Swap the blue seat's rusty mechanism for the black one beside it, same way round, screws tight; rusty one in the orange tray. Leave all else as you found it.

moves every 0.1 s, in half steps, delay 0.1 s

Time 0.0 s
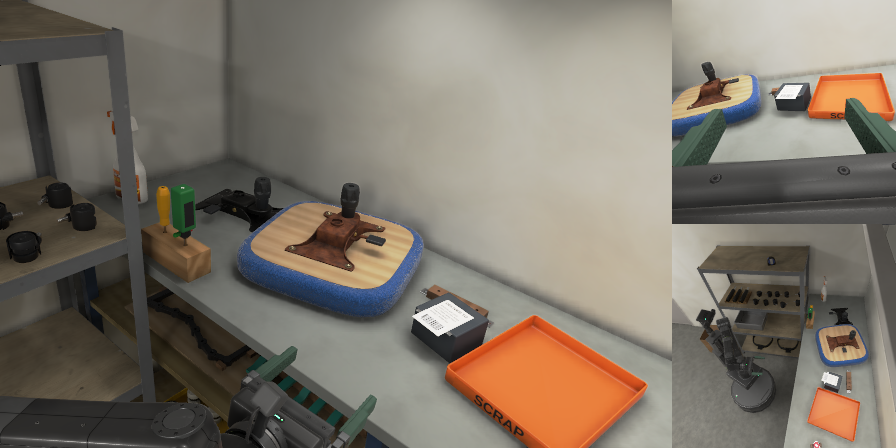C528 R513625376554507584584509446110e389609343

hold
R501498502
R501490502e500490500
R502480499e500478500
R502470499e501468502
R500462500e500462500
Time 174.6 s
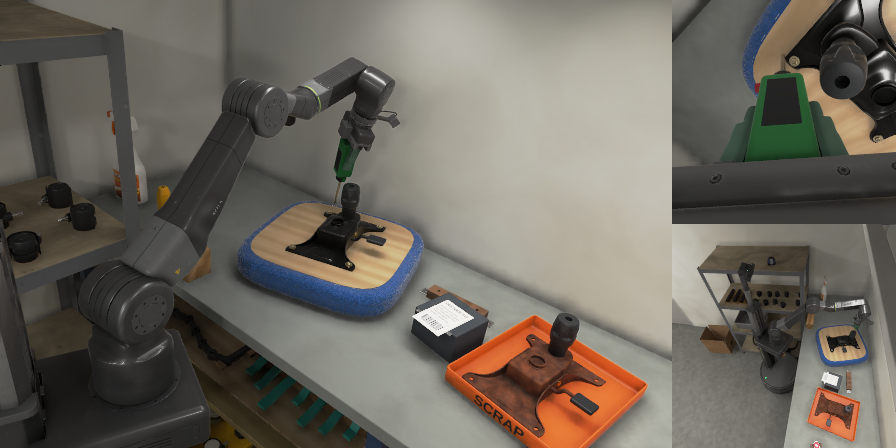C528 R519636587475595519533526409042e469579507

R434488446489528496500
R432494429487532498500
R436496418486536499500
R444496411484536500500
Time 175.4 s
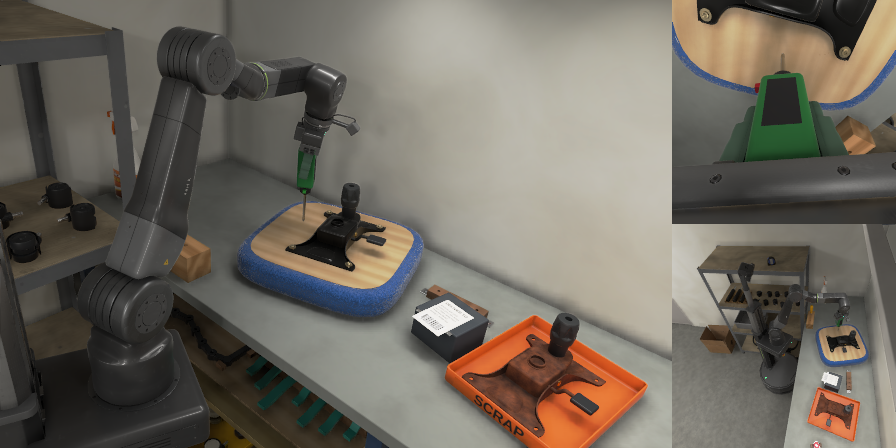C528 R494635558484598510487508401042e447553481

R484506422488526502500
R491510442493518501500
R496512467496510501500
R498510486
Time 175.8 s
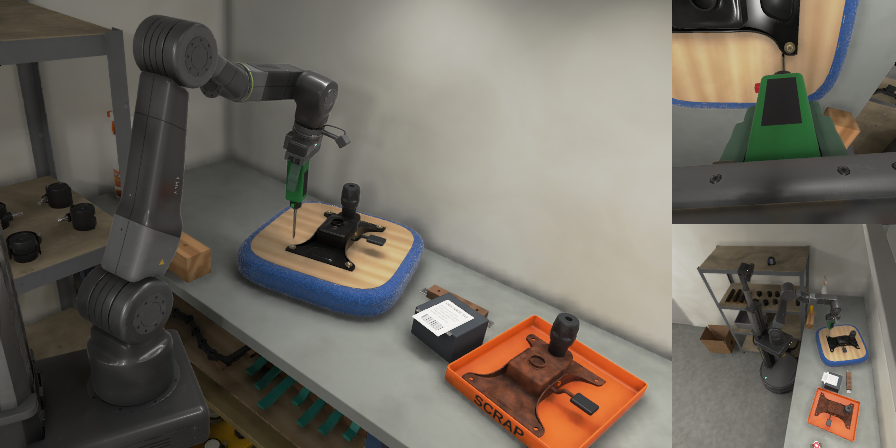C528 R490637540485599506467501406042e442548470

hold
hold
hold
R500498497
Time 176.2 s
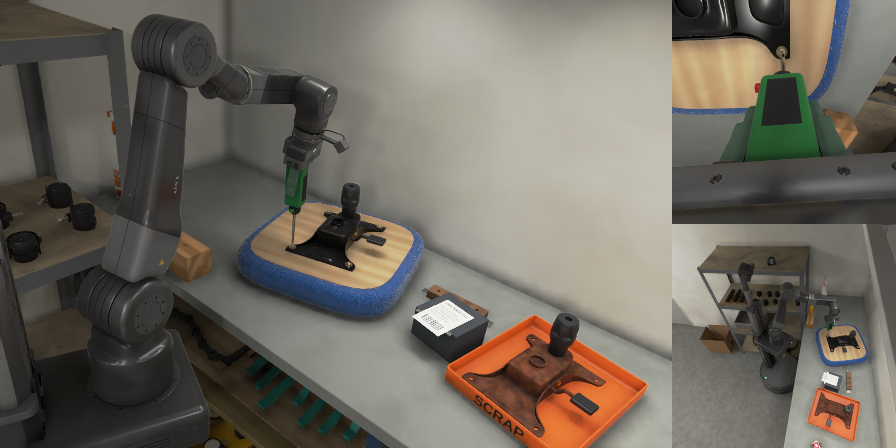C528 R490638540484599505466500406042e442548470

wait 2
R499500498
R499502498
R499510498
R499516498
R499516498
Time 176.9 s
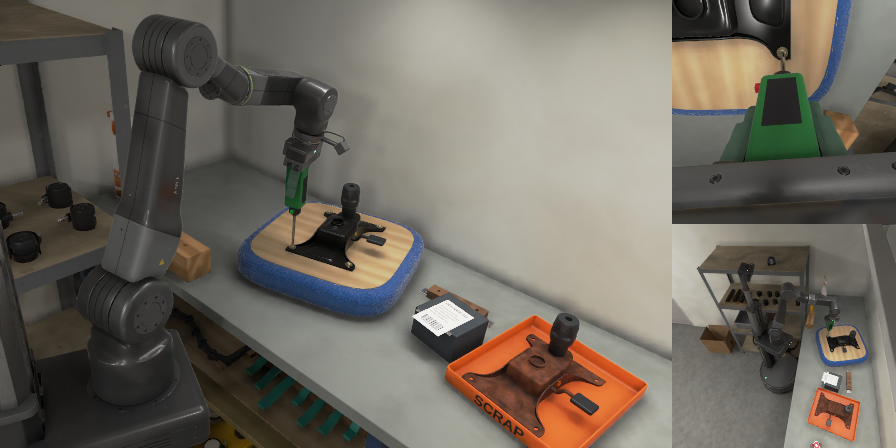C528 R490640540484599506466500406042e443549471

R500520497
hold
R499522498
hold
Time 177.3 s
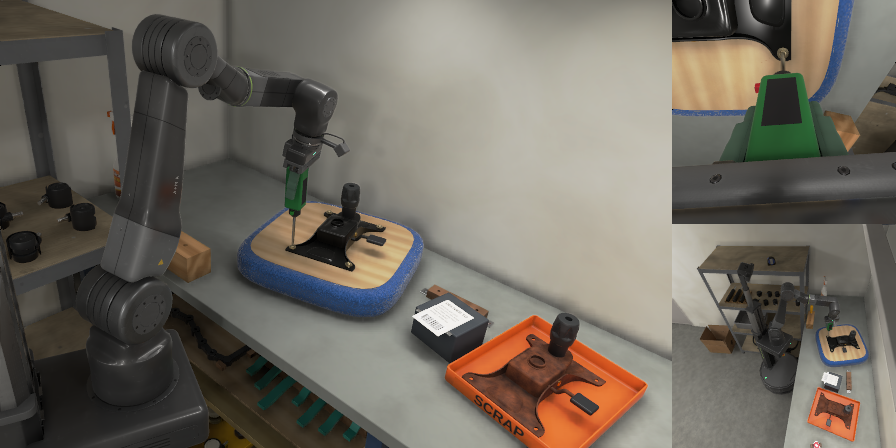C528 R490640540484599506466501406042e443549471

hold
hold
hold
hold
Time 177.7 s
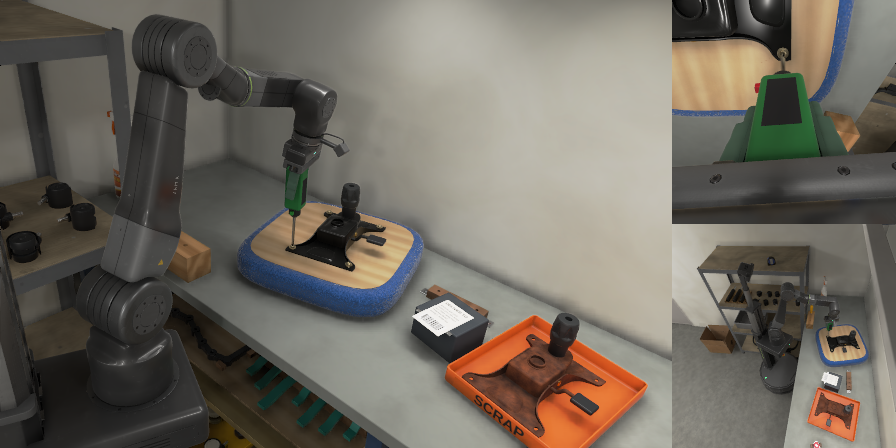C528 R490640540485599506466501406042e443549471

R499522498
hold
hold
hold
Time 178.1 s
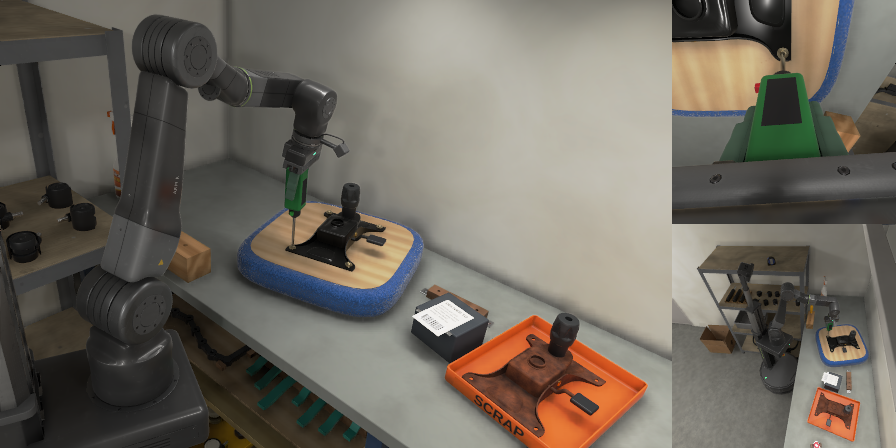C528 R490640540485599506466501406042e443549471

R502522499
hold
hold
hold
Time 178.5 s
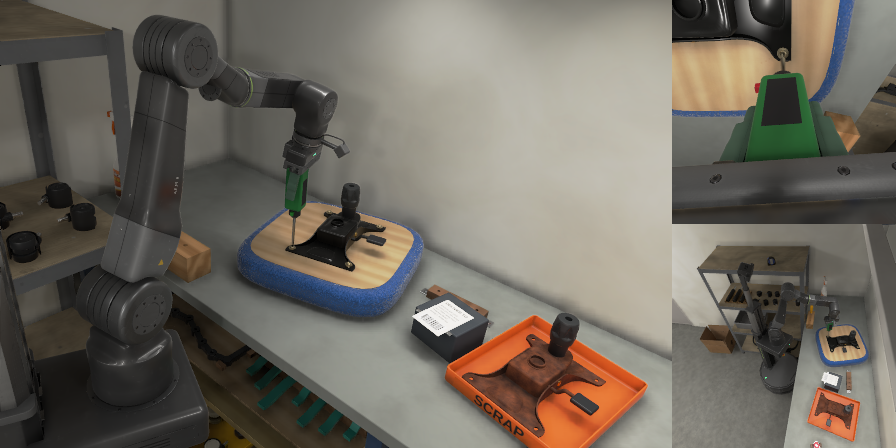C528 R490641540484599506466500406042e443549471

R499522498
hold
hold
hold
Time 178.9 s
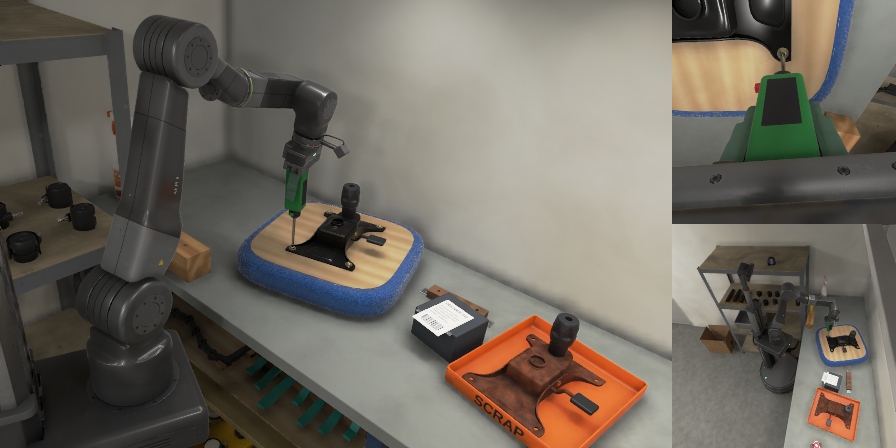C528 R490641540484599506466501406042e443549471

hold
hold
hold
R500520497
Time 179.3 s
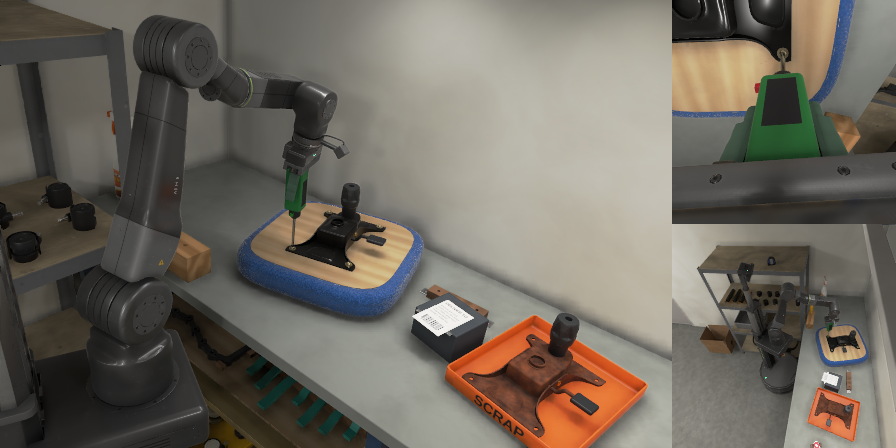C528 R490641540484599506466500406042e443549471

hold
hold
R502522499
hold
hold
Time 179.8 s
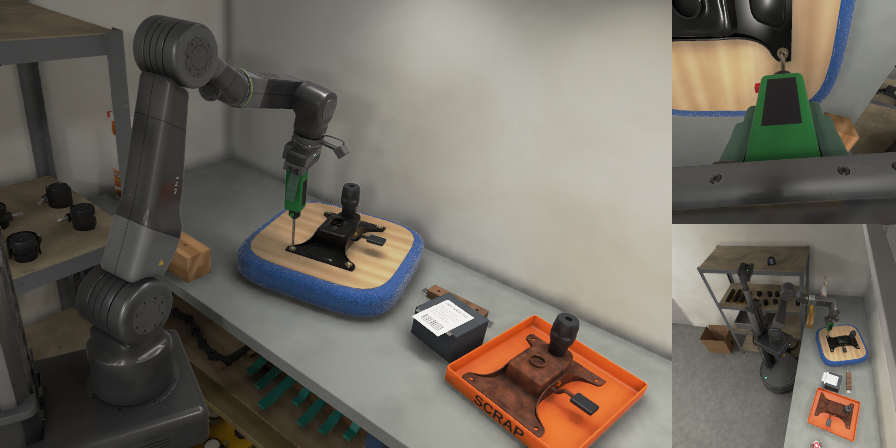C528 R490641540484599506468501405042e443549471

hold
R499520498498502501500
R499516498498500501500
R499512498500498500500
R500506497500496500500
R500500497500494500500
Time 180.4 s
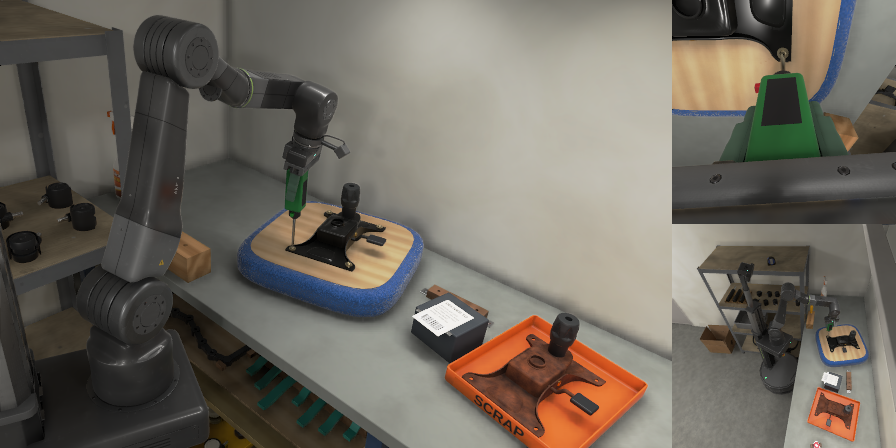C528 R490641540484599506469501405042e443549471

R500492497
R508480494499502498500
R519468489499508498500
R541468481500516500500
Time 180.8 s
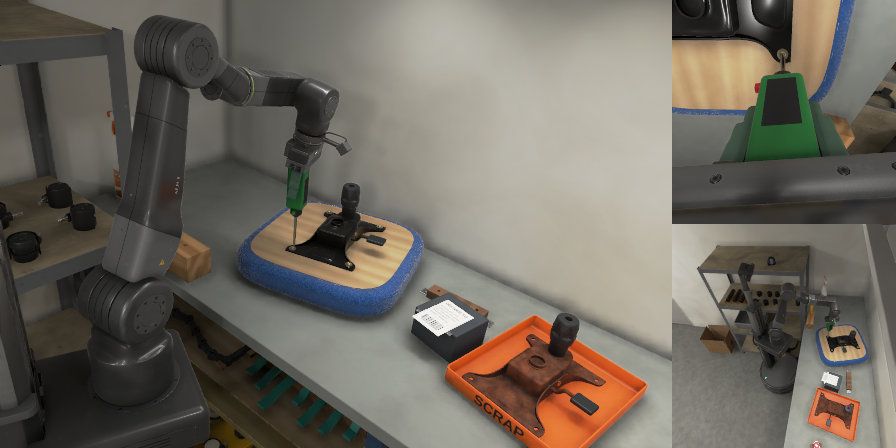C528 R492638539485599505468500405042e443549470

R562476471501524502500
R580488464500532500500
R591496459500536500500
R593500458500536500500
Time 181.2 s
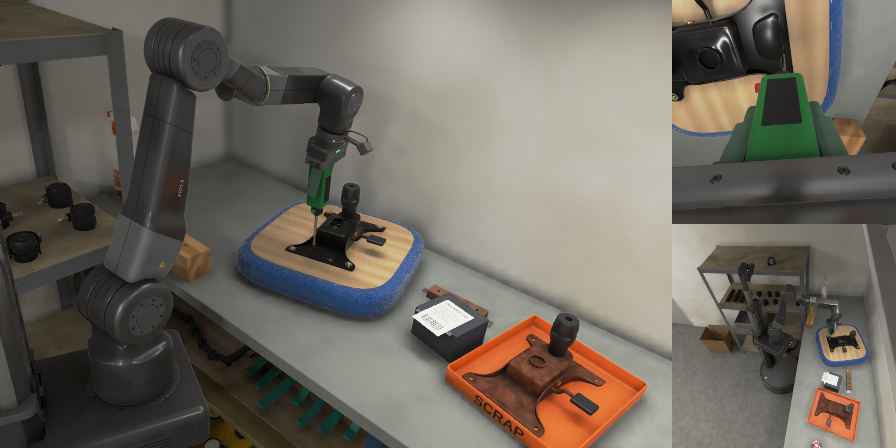C528 R506635533485599508451500413042e447549470

R587502461500536500500
R568506469499528498500
R549512477499520498500
R525514487
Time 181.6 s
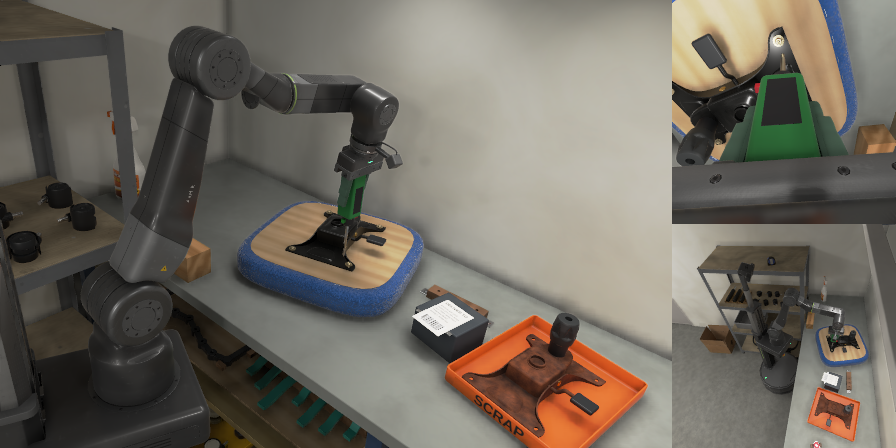C528 R523636526487599511432499427042e456552470

R508510494502504499500
hold
hold
R499498498
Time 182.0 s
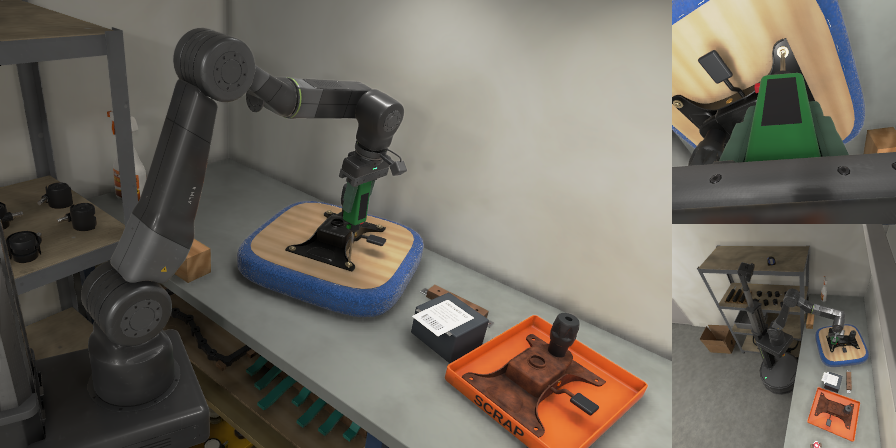C528 R526638525488599512430500429042e458552470

hold
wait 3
R497500500
hold
hold
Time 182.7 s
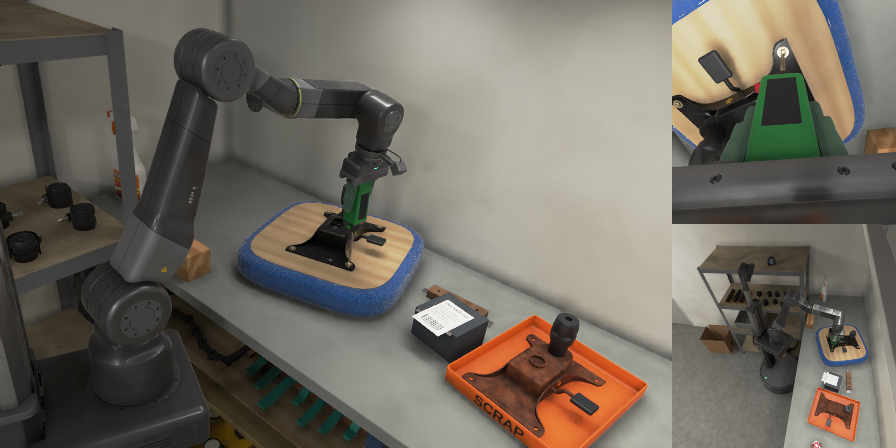C528 R526638525488599512430500429042e458552470

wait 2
R499500496
R499508496
R497516497
R499516498
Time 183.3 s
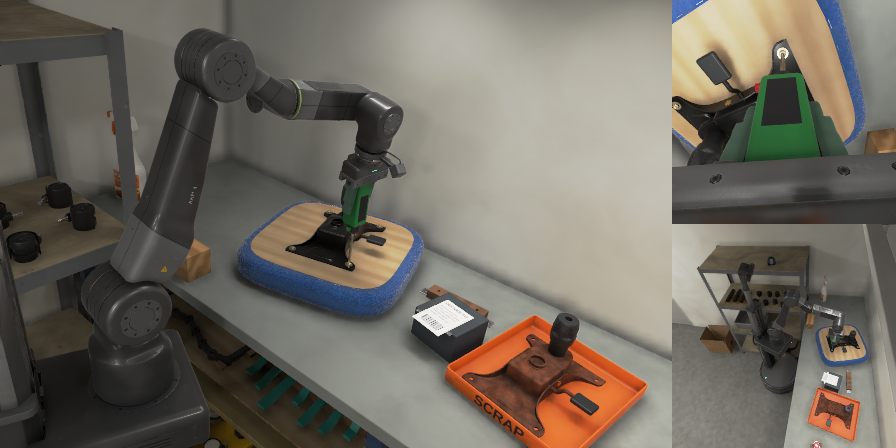C528 R526640525488599512430500429042e458553470

R499520498
hold
hold
R500522500
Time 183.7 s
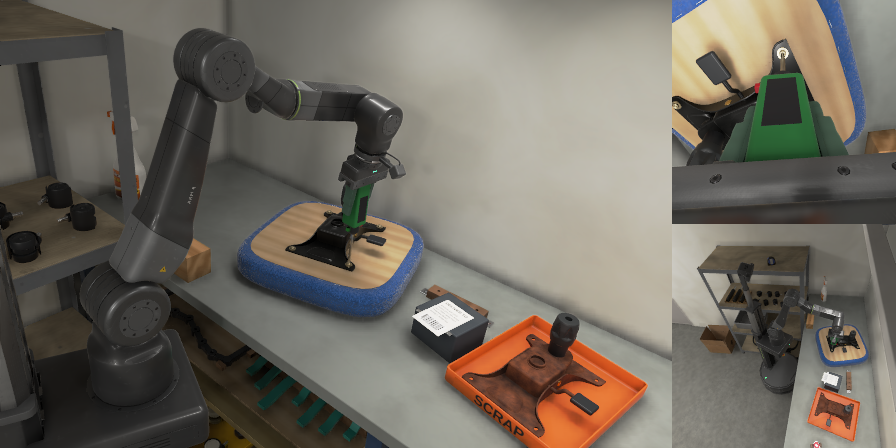C528 R525640525488598513430501429042e458553471

hold
hold
hold
hold
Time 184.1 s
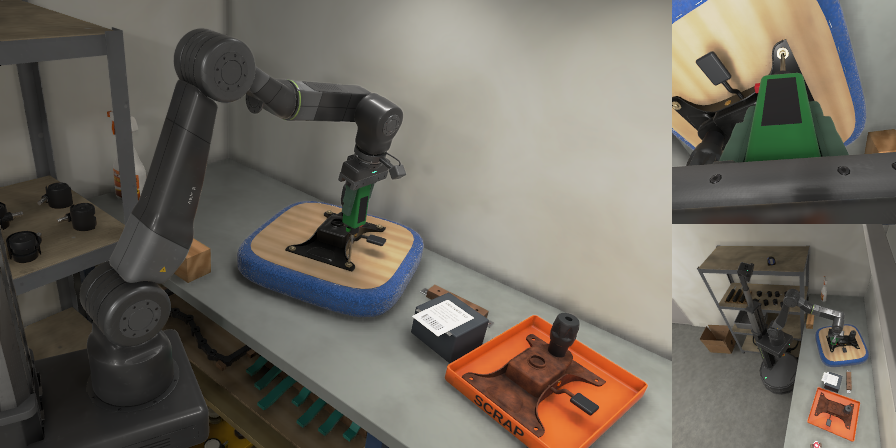C528 R526640525488599513430501429042e458553471

R499522498
hold
hold
hold
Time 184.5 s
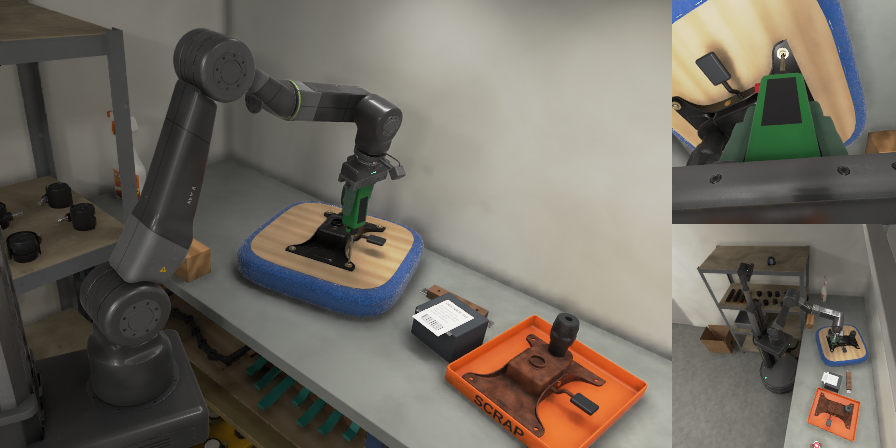C528 R525640525488598513430501429042e458553471

R500522500
hold
hold
hold
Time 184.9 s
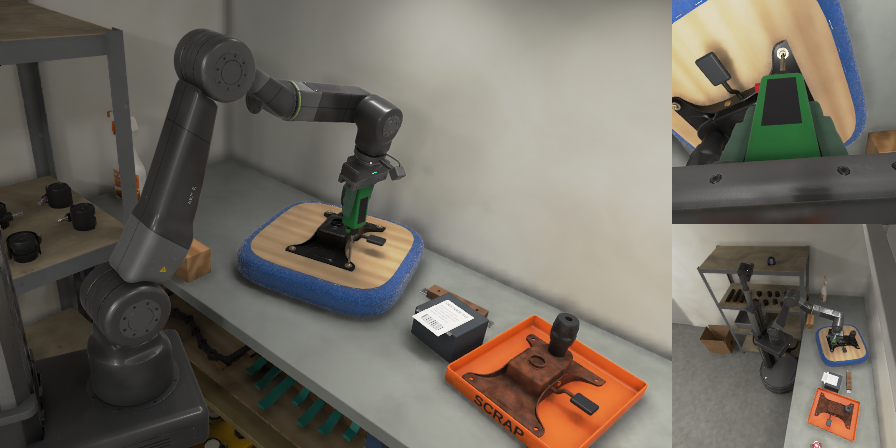C528 R526641525488598513430501429042e458553471

hold
hold
R499520498
hold
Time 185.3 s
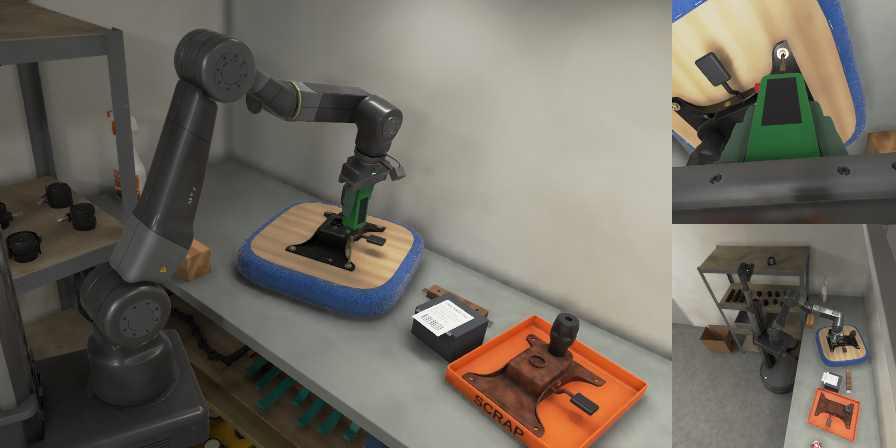C528 R526641525488598513430501429042e459553471

R500520500
R500520500
hold
R499520498
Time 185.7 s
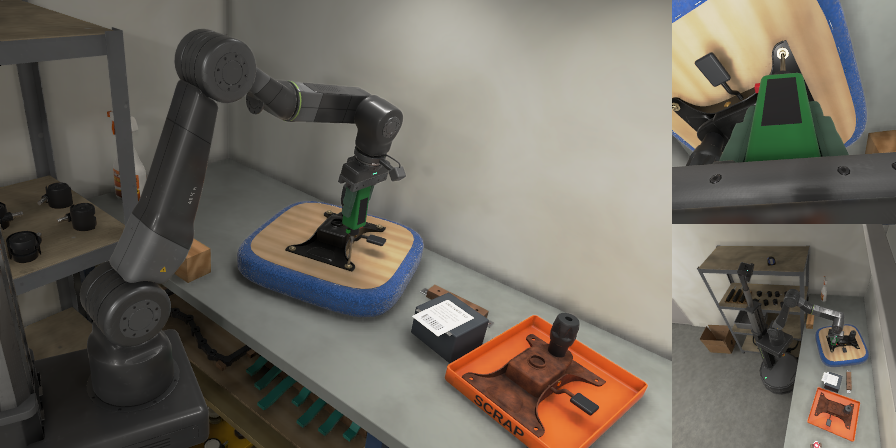C528 R526641525488598513430501429042e459553471

R499520498
hold
R500522500
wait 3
R500520500497502500500
R500516500497500500500
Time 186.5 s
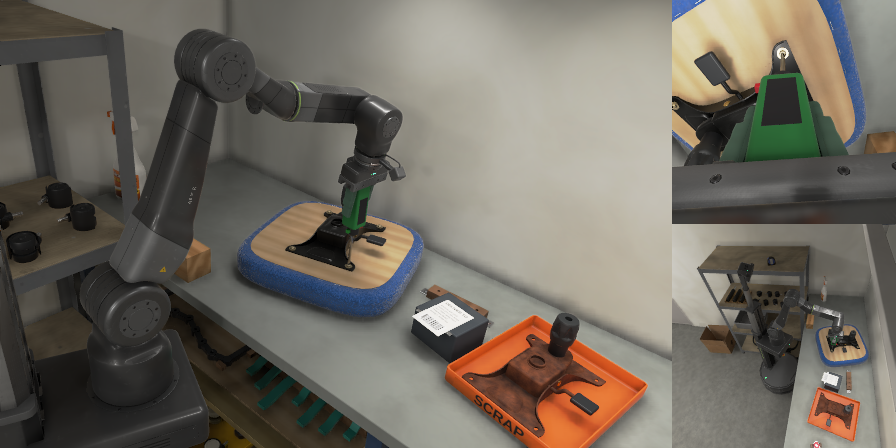C528 R525641525488599513431501428042e459553471

R500512500497498500500
R499506498497496500500
R499500498497494500500
R499492498
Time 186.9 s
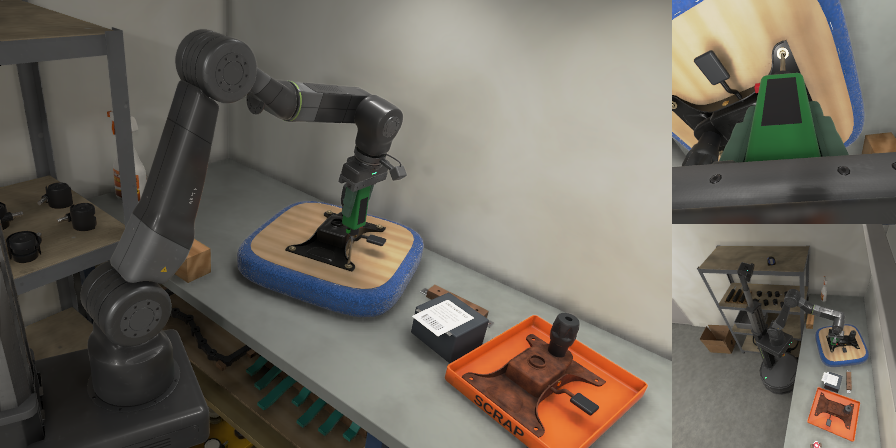C528 R526641525488599512432500427042e459553471

R503478503500500500500
R505462512500506500500
R513452534500516500500
R522450554502522499500
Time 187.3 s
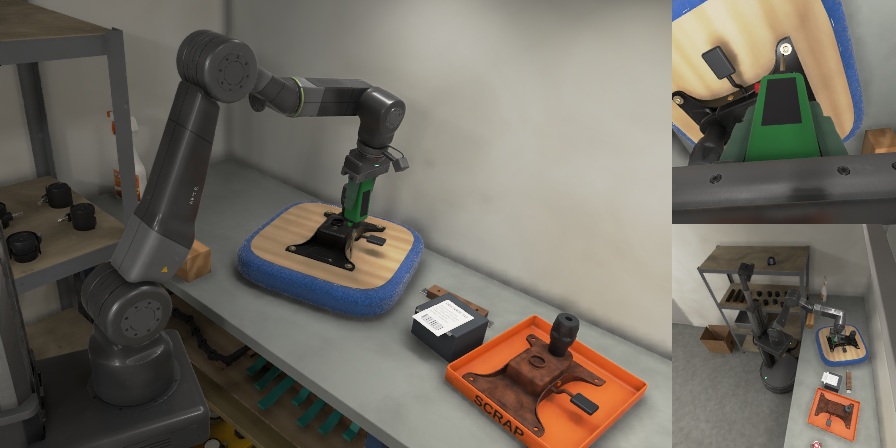C528 R527636527488599511430500428042e459553471

R531460574502530499500
R537474584500536500500
R539488590500538500500
R539498590502538499500
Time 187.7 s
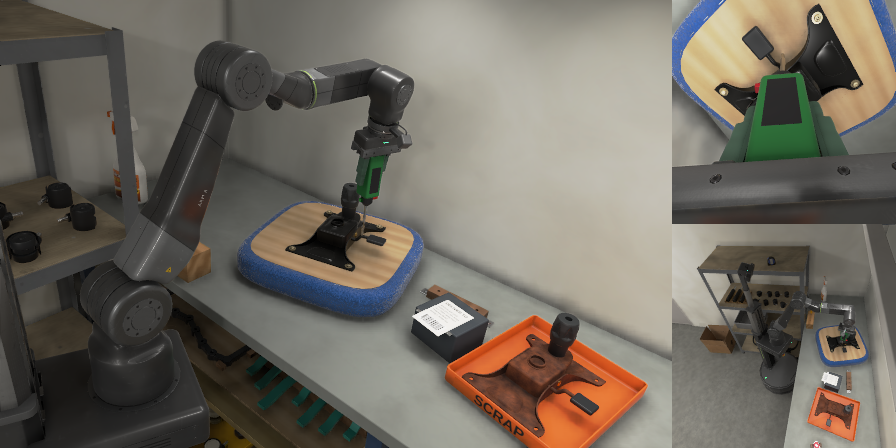C528 R535629547492599514414499450042e466561483

R538506588502538499500
R538512586503536500500
R537520584503536500500
R536526577502534499500
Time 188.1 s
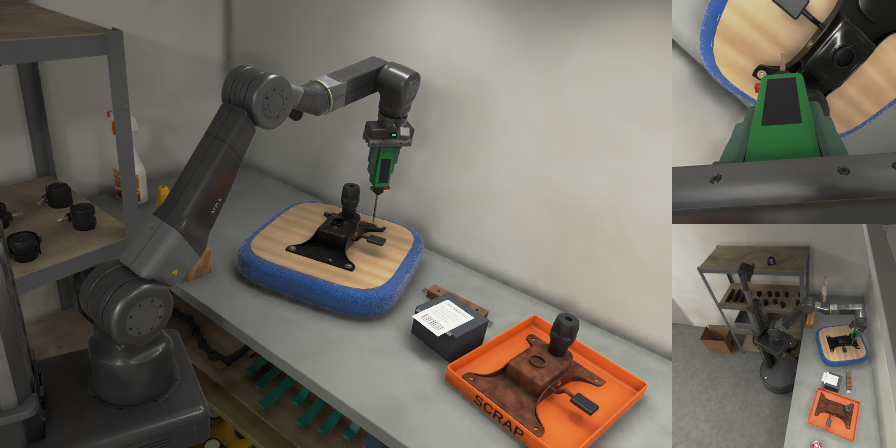C528 R543631564495599516404500472042e473571494

R528528561500526500500
R519526541500518500500
R510518521502510499500
R501510504502504499500
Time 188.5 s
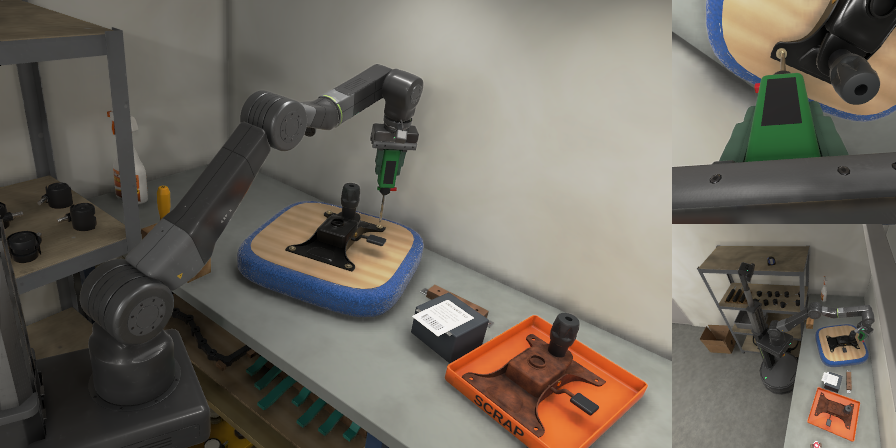C528 R549637577498599516400500490042e479585506

R499502496
hold
hold
R499498498
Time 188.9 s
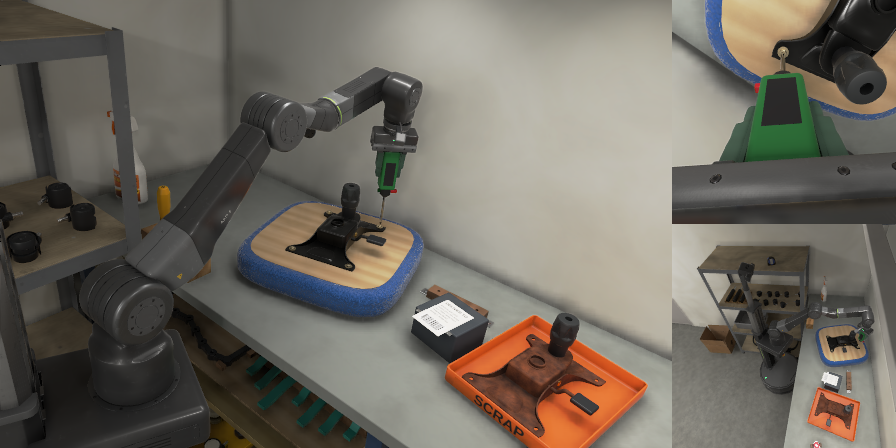C528 R549638577499599516400500491042e479586506

hold
hold
R497498497
R497502497
R497508497
